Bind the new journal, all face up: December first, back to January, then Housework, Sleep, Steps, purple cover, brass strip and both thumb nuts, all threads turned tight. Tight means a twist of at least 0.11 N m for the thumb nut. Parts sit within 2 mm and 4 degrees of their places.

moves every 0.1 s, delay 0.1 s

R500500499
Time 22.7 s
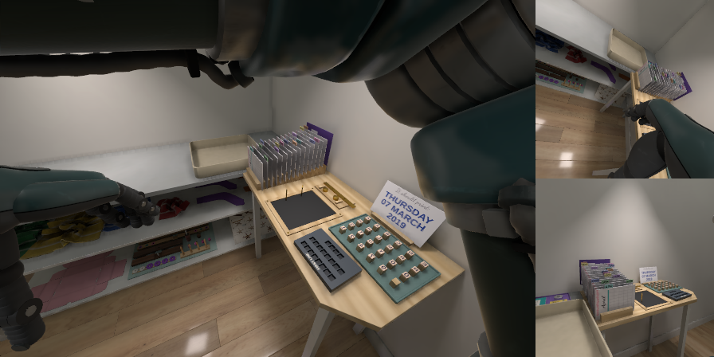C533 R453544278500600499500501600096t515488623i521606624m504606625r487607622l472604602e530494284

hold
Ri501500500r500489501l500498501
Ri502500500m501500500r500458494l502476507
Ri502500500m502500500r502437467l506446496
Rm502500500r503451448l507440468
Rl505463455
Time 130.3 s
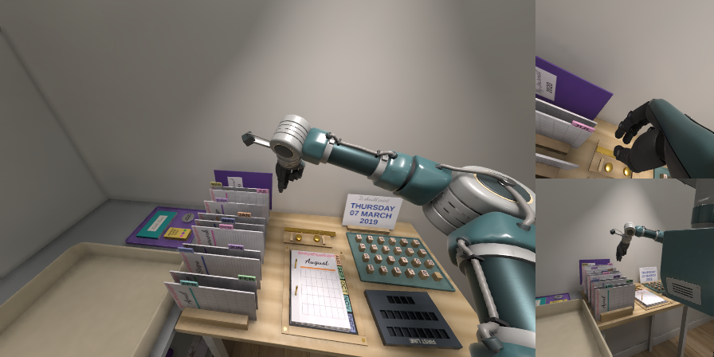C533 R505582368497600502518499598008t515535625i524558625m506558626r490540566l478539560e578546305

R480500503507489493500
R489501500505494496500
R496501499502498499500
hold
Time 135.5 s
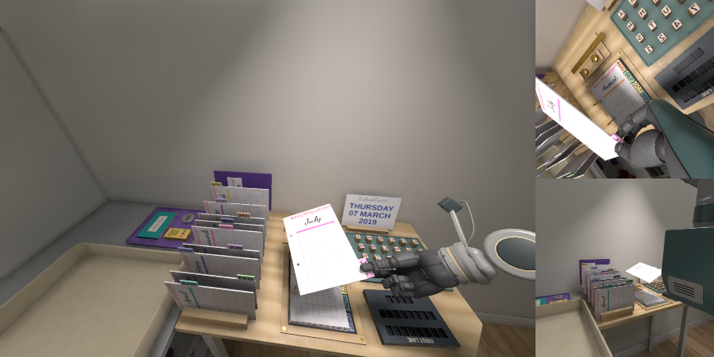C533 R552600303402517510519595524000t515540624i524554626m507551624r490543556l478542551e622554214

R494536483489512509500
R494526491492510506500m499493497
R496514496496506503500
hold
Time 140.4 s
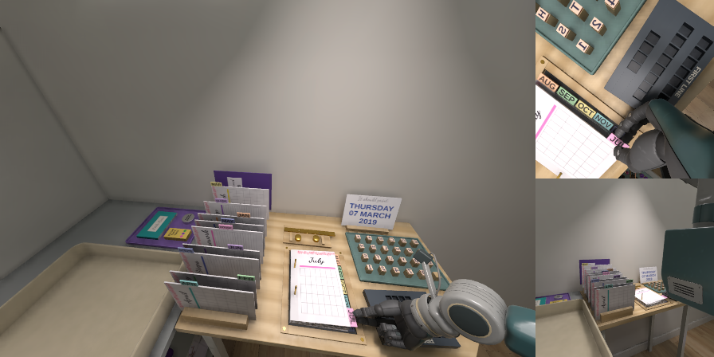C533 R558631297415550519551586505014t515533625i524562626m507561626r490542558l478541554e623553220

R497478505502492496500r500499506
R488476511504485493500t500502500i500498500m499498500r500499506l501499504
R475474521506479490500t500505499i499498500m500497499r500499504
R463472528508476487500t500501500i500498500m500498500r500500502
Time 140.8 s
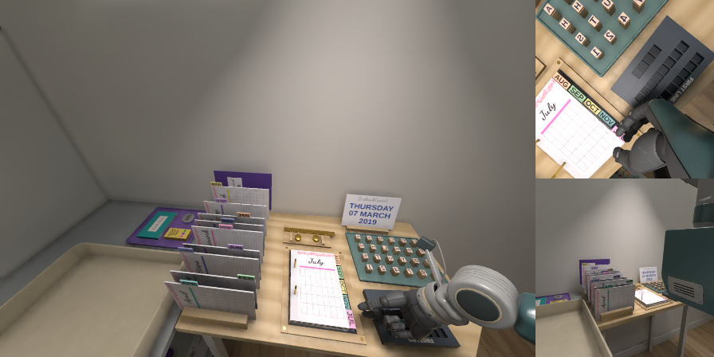C533 R556622300417555509556581516012t515534625i524561625m506560626r490540565l478539559e624556226

R455470530509475486500i500499500r500500501
R452469527510475487500
R452466521511475486500e484511572
R452463515512475485500e477502571
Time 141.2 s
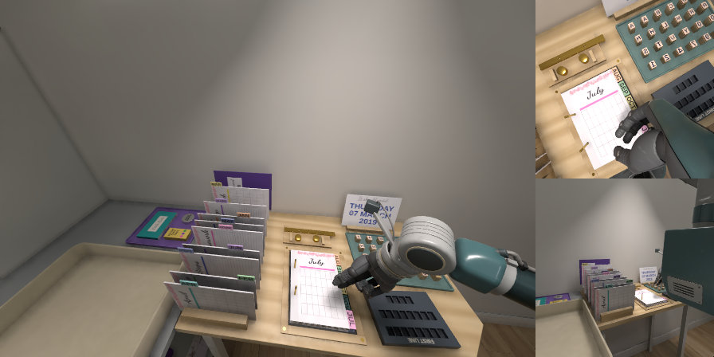C533 R538610311430571489559565548010t515534624i524559625m506559626r490540566l479539559e620565256

R452461511513475484500e468494571
R451462508513475484500
R451465507514476483500
R449470507514476483500
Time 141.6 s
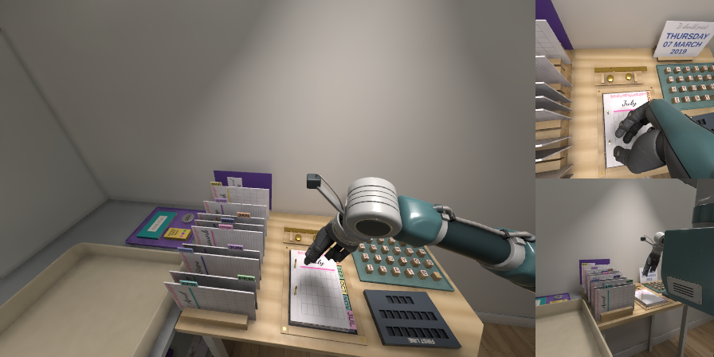C533 R520595315455588482548540578010t515534624i524559625m506559626r490540566l479539559e604560286

R446479508514477482500e444468551
R444487509513478482500e442454540
R447495508512481484500e444456529
R454503506510484486500e449473522
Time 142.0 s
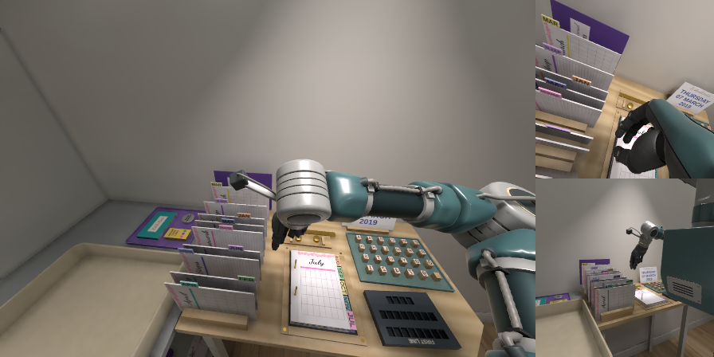C533 R499588320485598491526513596010t515534624i524559625m506559626r490540566l479539559e580544304

R464507504508488490500
R474508502506492493500
R486505500503496496500
hold
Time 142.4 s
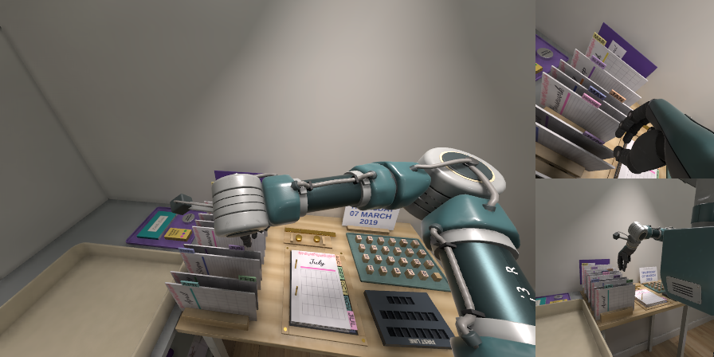C533 R486591322501600500511500599010t515534624i524559625m506559626r490540566l479539559e566541309

hold
hold
hold
R498500499
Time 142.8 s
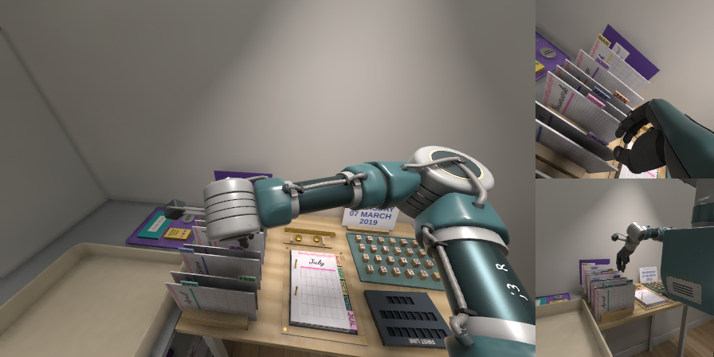C533 R486591322500600500511500599010t515534624i524559625m506559626r490540566l479539559e566541309

hold
R498500499
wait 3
R489504498t500501500i500499500m500499500
R480509499
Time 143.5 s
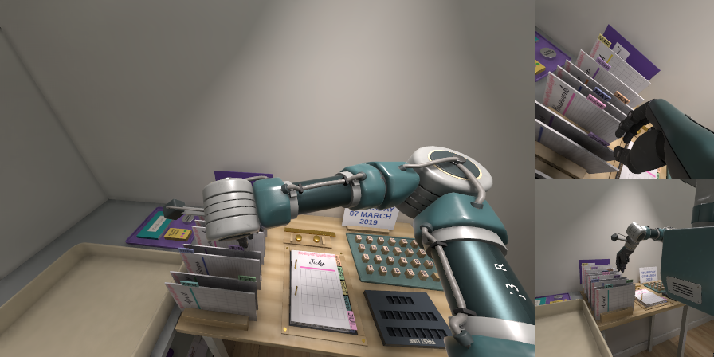C533 R484591322500600500511500599010t515534624i524559625m506559626r490540566l479539559e564541310

R480514499
R486516499
R494515499
R498512499
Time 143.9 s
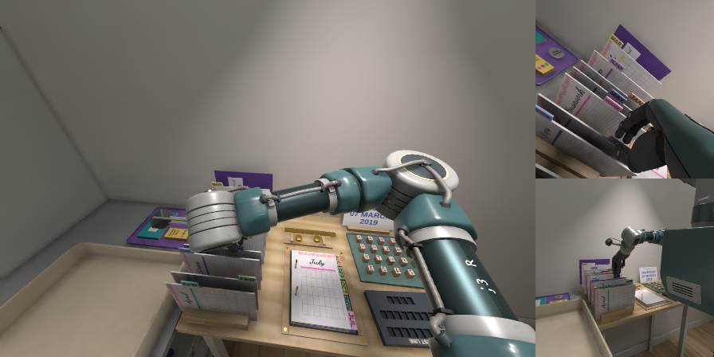C533 R479598322500600500511500599008t515535624i524558625m506558626r490540566l479539559e558545312

R499508499
hold
R499501499
Rt500503500i500497500m500496500
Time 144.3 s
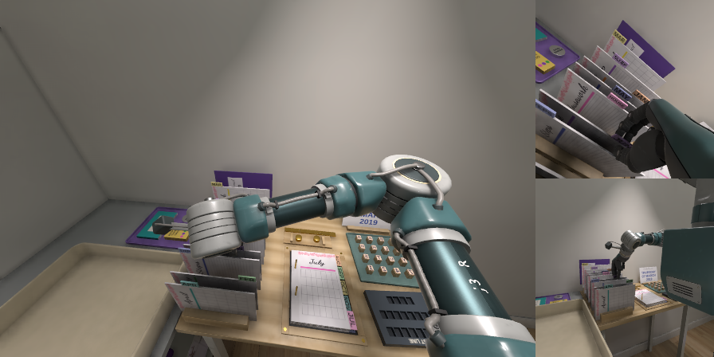C533 R479600322500600500511500599008t515535624i524558625m506558626r490540566l479539559e558546313

Rt500505500i500495500m500494500
Rt500505500i500495500m500494499
Rt500505500i500494500m500499499
Rt500504498i499498499m500496498
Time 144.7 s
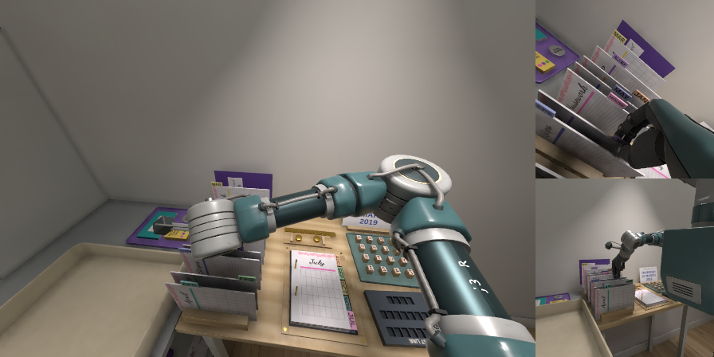C533 R479600322500600500511500599001t515539625i524554626m506554626r490540566l479539559e558546312

Rt501513495i498494497m499492496r500500498l500500498
Rt502520491i497490495m499488494r500500497
R499499499t502522490i497489495r500500497l501500497
Rm499488494r500500497
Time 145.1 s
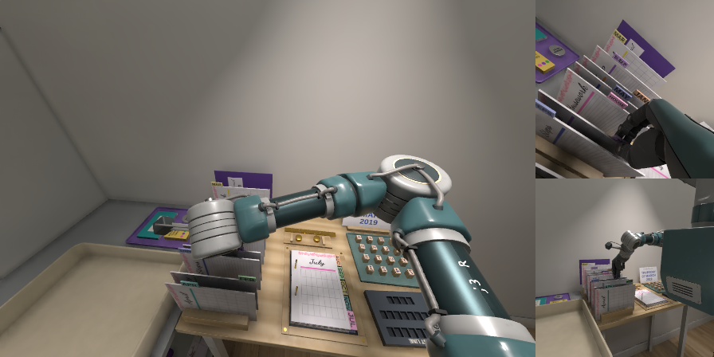C533 R479600322500600500511500599000t515541624i523553625m507553625r490540563l479539557e558546312

Rr500500497l501501498
R499499499t503521491r500500497l501501498
Rr500500497l500500498
Rl500500498
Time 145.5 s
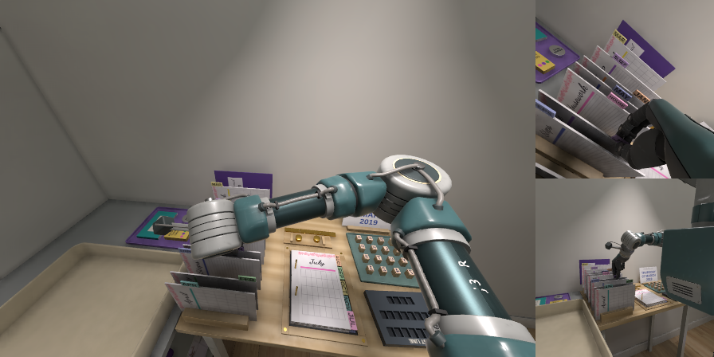C533 R479600322500600500511500599000t515541624i523553625m506553625r490540560l479540554e558546312

Rr500501497l500500498
hold
R500499499l500501498
hold
Rr499501499
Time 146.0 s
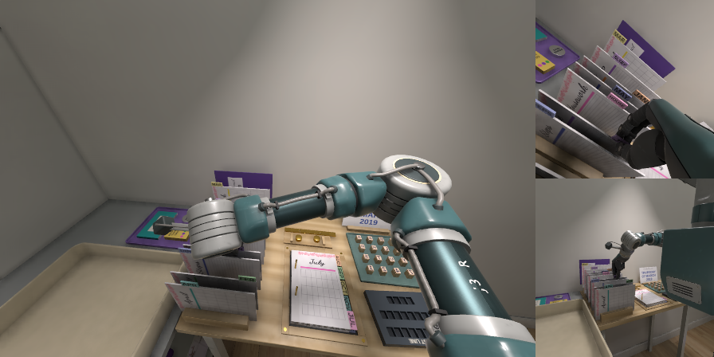C533 R479600322500600500510500599000t515541624i523553625m506553625r490541557l479541552e558546312

hold
hold
R499485498r500502499e502489498
R500470498e502471493
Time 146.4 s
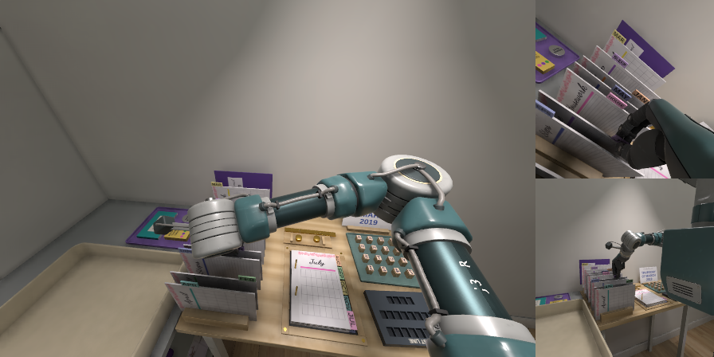C533 R479599322500600500510500599000t515541624i523553625m506553625r490542556l478541551e558545312

R504454498e509460488
R510446497e515464485
R517442497e522460479
R521442497500500501500e526461475
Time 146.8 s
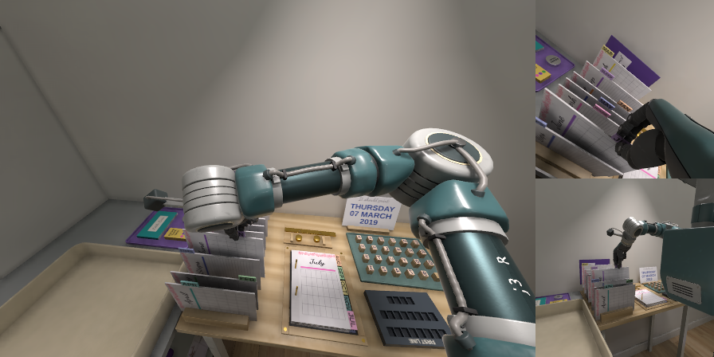C533 R482580321500600500510500599000t515541624i523554625m506552625r490543556l478541551e564528306

R522441496500501502500e526470476
R522446496498502504500t502521491m499490495l500501500e525488483
R525465497493507512500e534509488
R530485498488512522500e547525487
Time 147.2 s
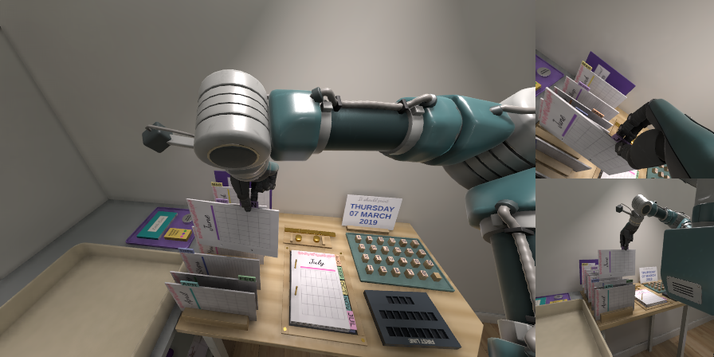C533 R492557321495600498513502599000t515541624i523554625m506552625r490543556l478542551e576522298

R539501497485515527500e559536480
R547510494483516527500e565542469
R554517492482516525500
R558521490482517524500
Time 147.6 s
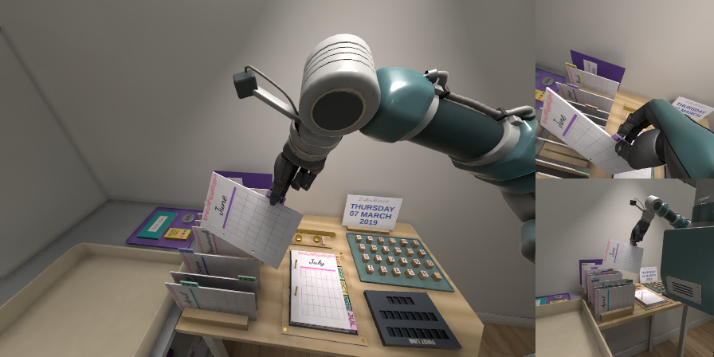C533 R508557318456588482528532590000t515541624i523554625m505552625r490543556l478542551e601538285

R559525489481517523500
R559528488481517522500
R557532487481517521500
R554537487480518520500t501521491m500491495
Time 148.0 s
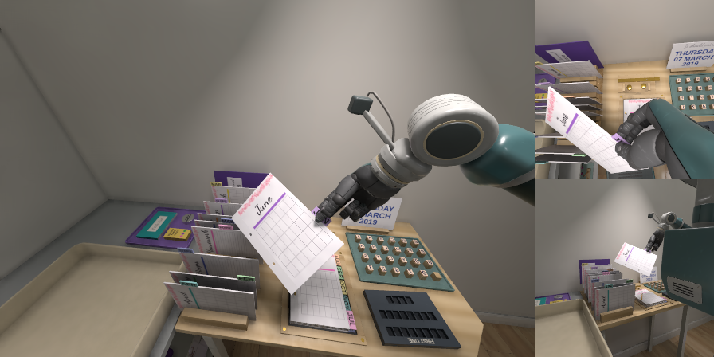C533 R531567314425562476532565569000t515541624i523554625m505552625r490543556l478542551e621555255

R547544488480519520500
R540551489480520519500
R529557490480520517500
R519560492481520516500
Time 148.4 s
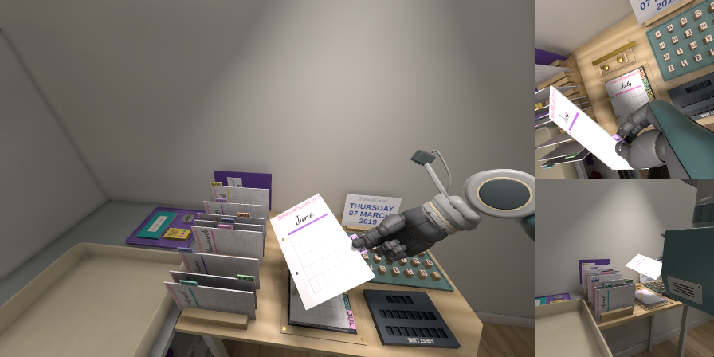C533 R550586310406531487524590538000t515540624i523554625m506552625r490543556l478542551e624559229

R508557494483519513500
R502550495486517510500
R497538497489513508500
R495527498492510506500
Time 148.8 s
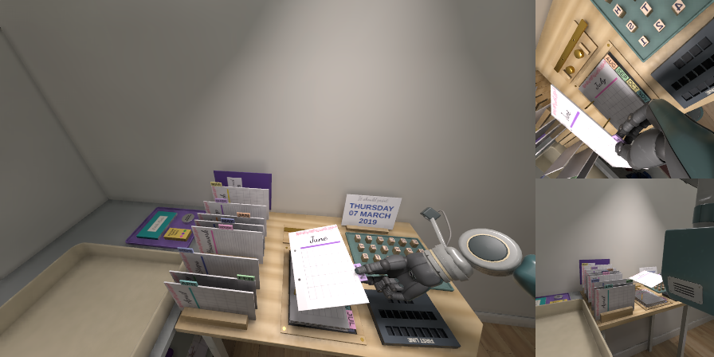C533 R553608308401511507512599510000t515540624i523554625m506552625r490543556l478542551e624558225

R495514499496506503500
Rt500521491m500492496
R499500499
hold
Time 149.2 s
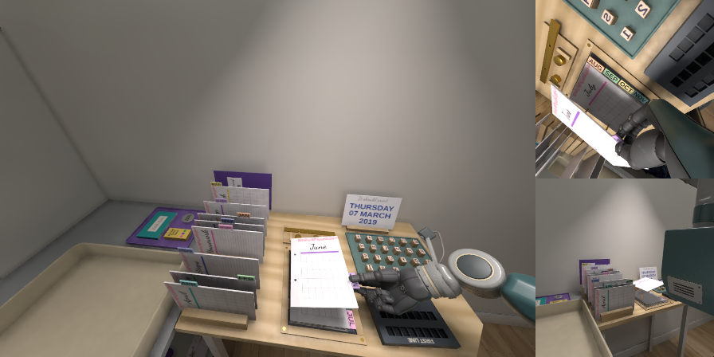C533 R552613309401508514508600504000t515540624i523554625m506552625r490543556l478542551e624558226

R499501499
R499507499503500501500
R499515499505499503500
R500520499506499504500
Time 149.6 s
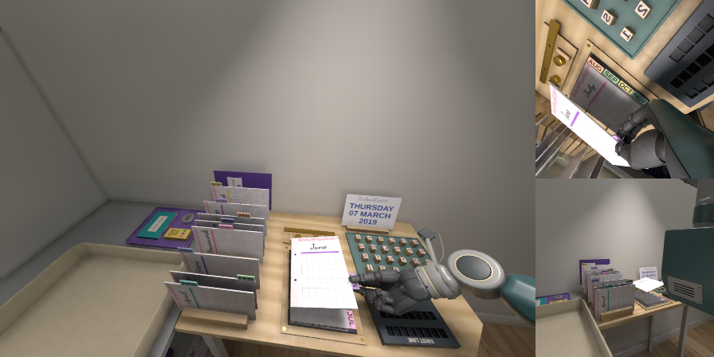C533 R552616309401505514506600508000t515540624i523554625m506552625r490543556l478542551e624558226

R501521499506500503500
R501518498502500502500
R501514499499500502500
R501509499
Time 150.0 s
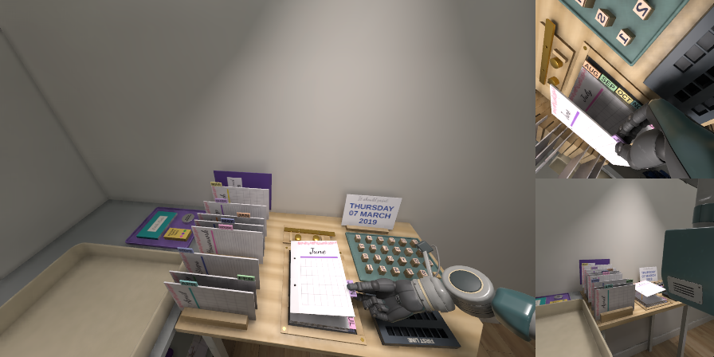C533 R552624308401500514502599511000t515540624i523554625m506552625r490543556l478542551e624560229

R502505499
R502503498
R502502498
R501501499
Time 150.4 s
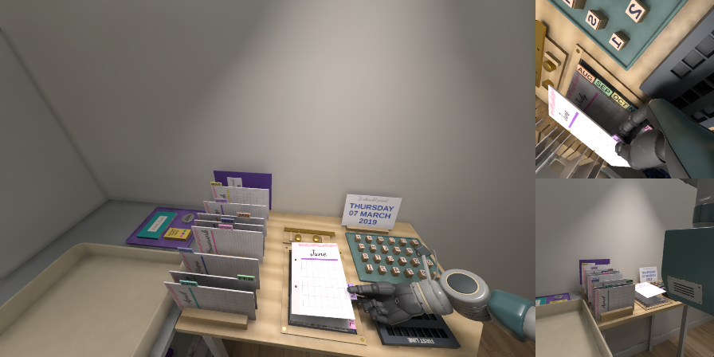C533 R553626308401500514502599511000t515540624i523554625m507552625r490543556l478542551e624560229

hold
hold
R499503499499500494500
R498506499498500488500
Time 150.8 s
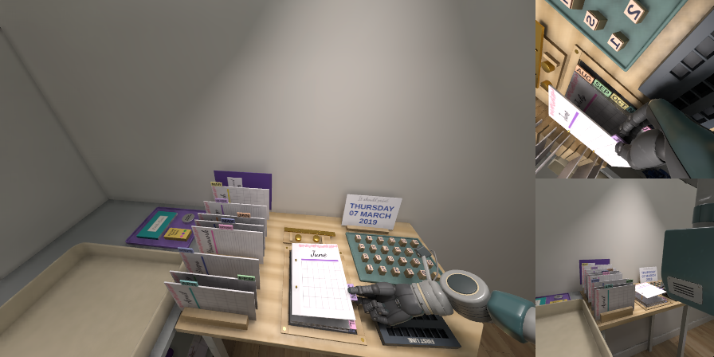C533 R554626308401501514502599511000t515540624i523554625m507552625r490543556l478542551e624560229

R498506499498502485500
R498506499498504485500
R497505499498504482500
R497504499497503480500
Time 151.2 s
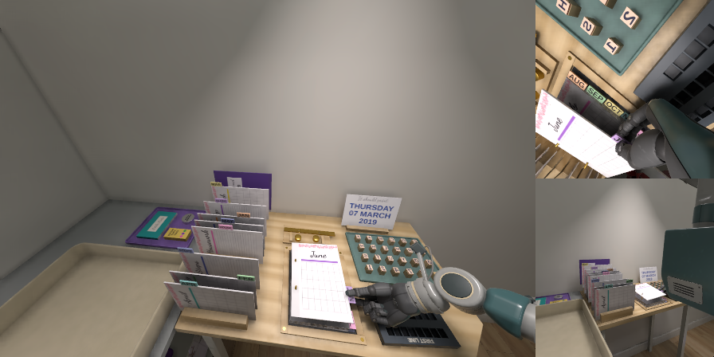C533 R553630308404523516524597507000t514541624i523554625m507553626r490543556l478542551e624560229

R498502500498503486500
hold
hold
hold
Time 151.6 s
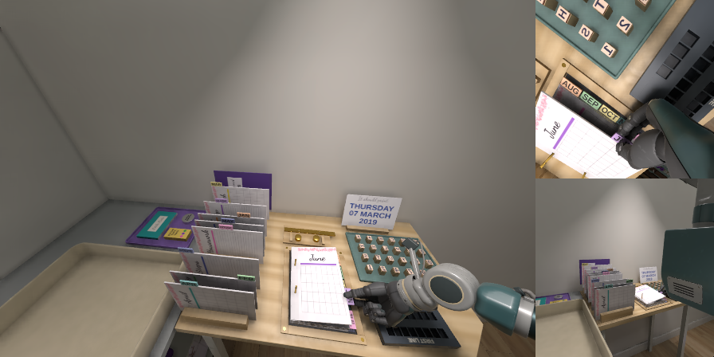C533 R553632308409538518539592504000t514541624i523554625m507553626r490543556l478542551e624560230

R499500500500496500500t500510496i500494498m499495498
R499499500500493499500t499500500i500499500m500499500
R499500500499495495500t500499500i500501500m500501500
R499500500499499491500t500499500i499501500m500502500
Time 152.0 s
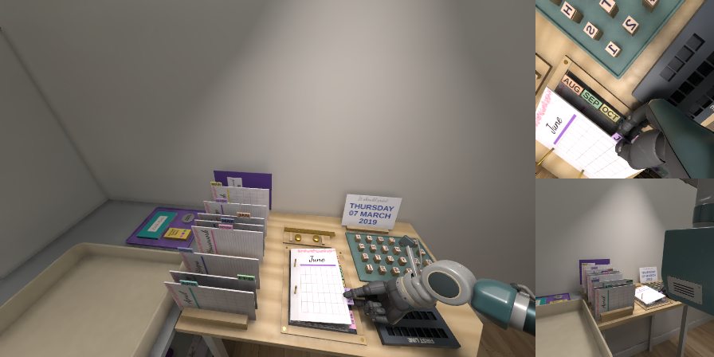C533 R553632308409541512541591505001t515539624i523556626m507554626r490543556l478542551e624561232

R503498499500500493500t500499499i499502499m500503499
R509496498t500498499i499502499m500503499
R515496497t500494500i500506499m500506499r500498504l501498502
R516496497i501506500m500505500r500499503l500499503
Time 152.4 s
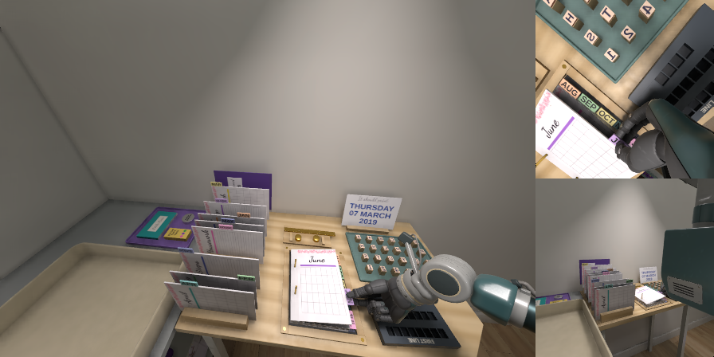C533 R557631308412546512547588505007t515537623i522559625m507559625r490543557l478542551e624560231

R512491498t500496501i501503500r500498507l501498505
R504483499500499499500i501500500r500499504l500499504
R494476504504493495500r500500504
R484472510507486491500t501502500i500499500m500497500r500499504l500499504
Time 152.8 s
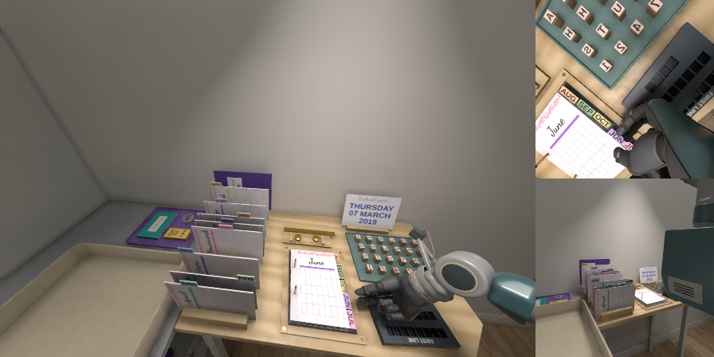C533 R559625308413548510549587509014t514533624i524562625m507562625r490541563l478540557e624558229

R468470518510480487500i500496500
R455468523511478486500t500501500i500501500m500499500
R447466525512478485500t501506499i500498500m500498499r500500499l501500500
R445465523512479485500t500501500m500499500r500501500e483509570
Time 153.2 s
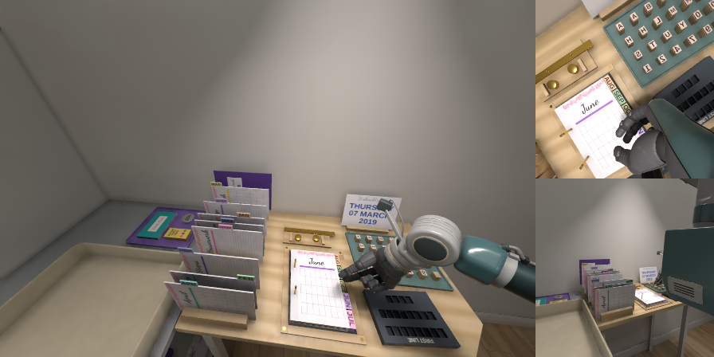C533 R541611317426567492558569542008t515537624i524560625m507559625r490540565l479539560e622564249

R446463520512479485500t500504499m500497499e475500572
R447461518512479485500t501510496i499495498m499494498r500500498l500500498e470492569
R447460517512479484500t500498500i500499500m500501500r500499500l500501500e462485568
R447460517512478484500t499495502l500500501
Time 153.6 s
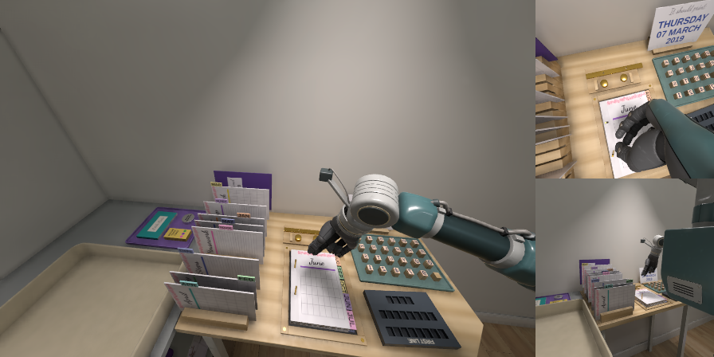C533 R523598324444582486556549567000t516542622i523557624m506555624r490540565l479539558e609562279

R446463518513476482500
R445467520514476481500m500501501
R442476521514476481500e438472543
R440486522513477482500e436476535
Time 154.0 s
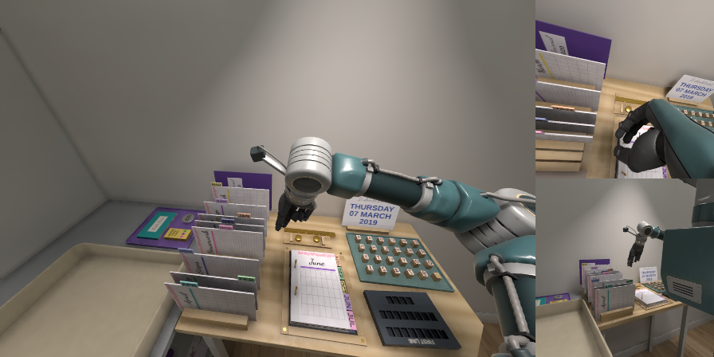C533 R499584334478597489534518592008t515535625i524558625m506559625r490540566l479539560e585550302

R443498519511479483500e442481526
R450506514509483486500
R460510508507487490500
R471510504506491493500
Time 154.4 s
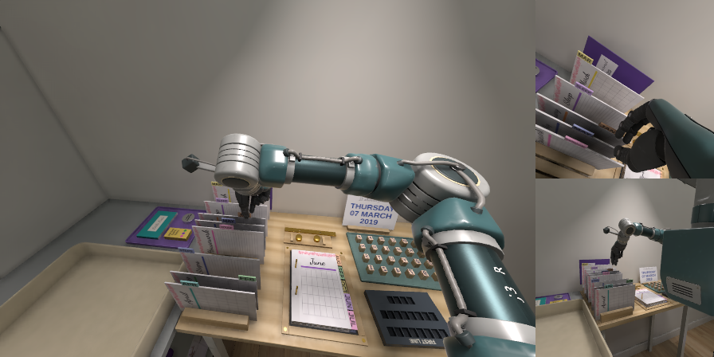C533 R482585340497600497515503599008t515535625i524558625m506558625r490540566l479539560e563544311

R484507501503495497500
hold
R499500499
hold
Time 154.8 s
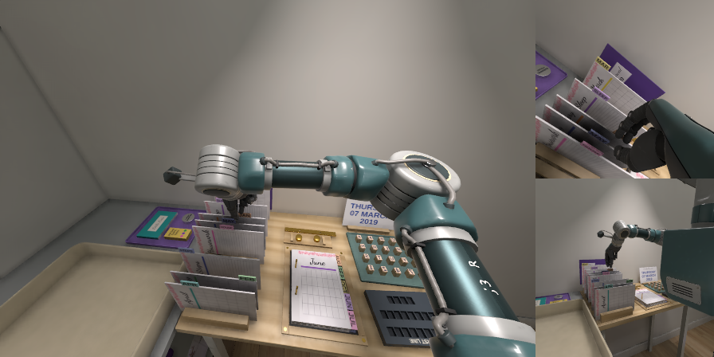C533 R478587341500600500510500599008t515535625i524558625m506558625r490540566l479539560e559544312

R497500499
R489504500
R481508501
R480514501
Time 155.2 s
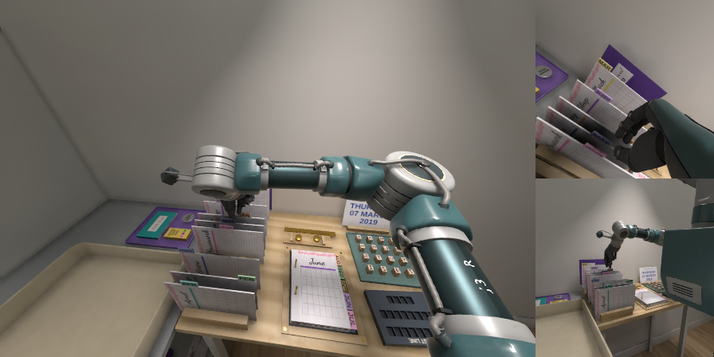C533 R474589341500600499510501599008t515535625i524558625m506558625r490540566l479539560e555545313

R486517501501500500500
R493516500
R498512500
R499507499
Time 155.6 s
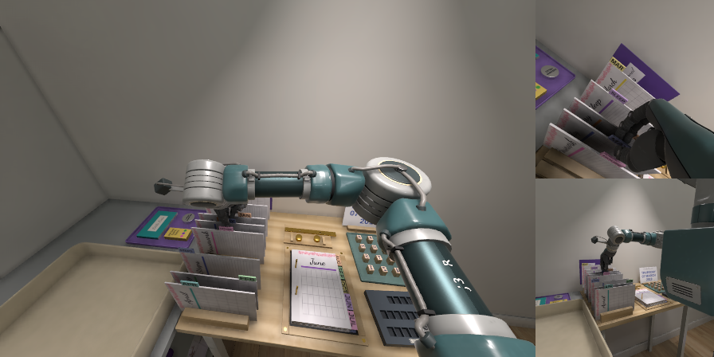C533 R471595342500600500510500599008t515535625i524558625m506558625r490540566l479539560e552549314

hold
R499501499
Rt500504500i500498500m500497500
Rt500506500i500496500m500495500
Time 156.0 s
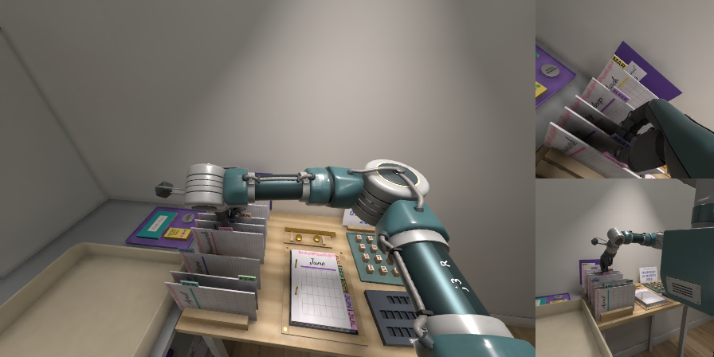C533 R471596342500600500510500599005t515537625i524557625m506557626r490540566l479539560e552549314

Rt500506500i500496500m500495500
Rt500505500i500496500m500494500
Rt500502499m500500499
Rt501511496i499497498m499496497r500501499l500500499
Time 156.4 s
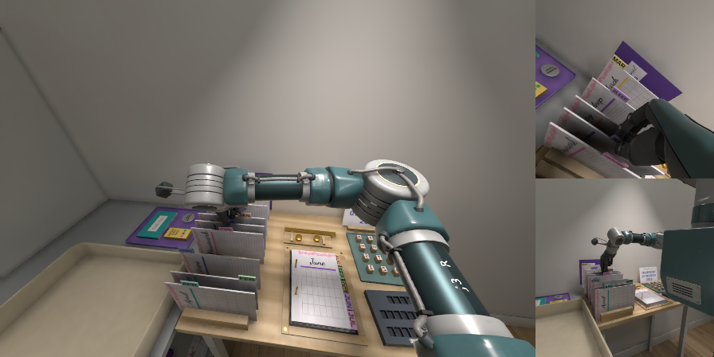C533 R471596342500600500510500599000t515539626i524554626m507554626r490540566l479539560e552549314

Rt502520492i498494497m499492495r500500497l501500497
Rt503525489i498490495m499488494
Rt503523490r500500497l501501497
Rr500500497l501500497
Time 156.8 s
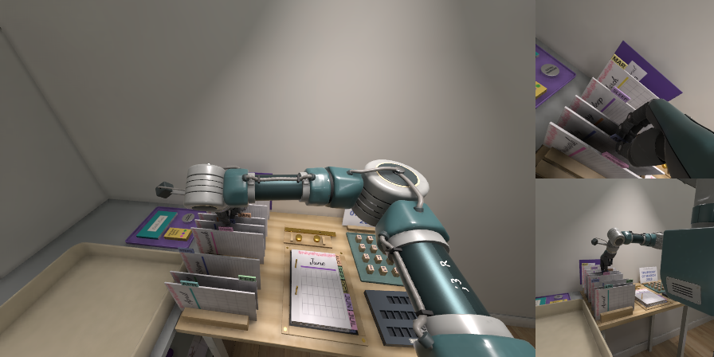C533 R471596342500600500511500599000t515542624i524554625m506554625r490540563l479539557e552549314

Ri497490496r500500497l500500498
Rr500500497l500500498
hold
R499497499r500501497l500501498
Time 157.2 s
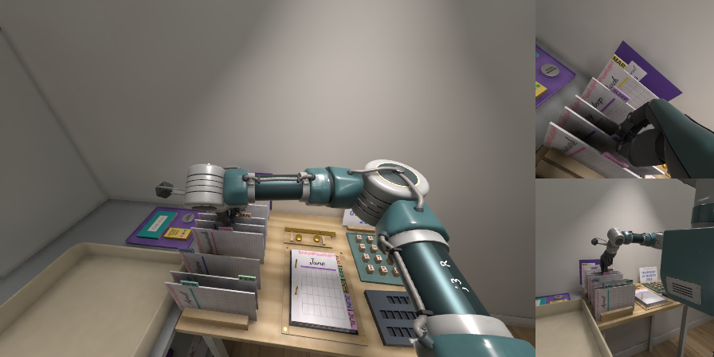C533 R471596342500600500510500599000t515542624i524554625m506554625r491540559l479539554e552549314

R499486499e498490499
R500471498e501481497
R504456497r499501499l500501499
R510447497
